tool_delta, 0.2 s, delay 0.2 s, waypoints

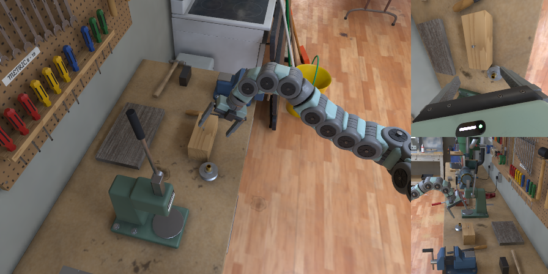R 44 859 704, -44 90 -4, 90 43 -7, 110. Base. Camera 1057, 1 79 61, 100 -1 0

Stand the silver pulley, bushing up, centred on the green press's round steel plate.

R491500515511499527500 B500500500
